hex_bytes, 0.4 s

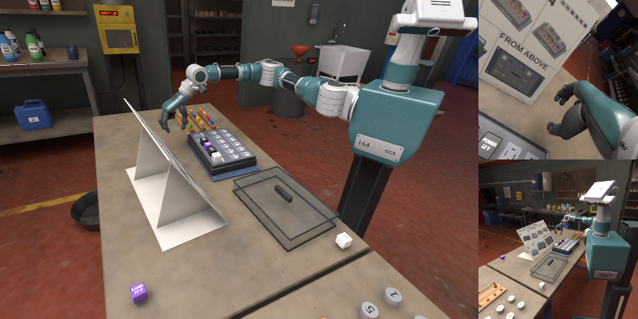R -232 445 933, -1 100 -1, -87 -1 -50, 46, tips 15 16 124, 24 77 125, 6 77 125, -10 41 66, -22 39 59. Base. Camera 545, 3 53 85, 100 -5 0

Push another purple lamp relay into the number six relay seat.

CE67A6812800800800859800800800800800800800800800800800800800800800800800800
